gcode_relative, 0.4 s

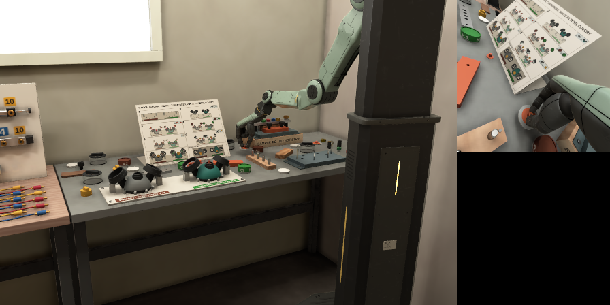R 650 298 48, 0 0 -100, 61 79 0, 0, tips 19 44 149, 21 71 150, 8 53 80, -13 49 71. Base. Camera -1286 729 568, 95 -17 -27, -18 -98 0

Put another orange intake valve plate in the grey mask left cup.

G91 G1 X10.0 Y1.6 Z31.1 A-0.1 B0.1 C-1.7 S0.0
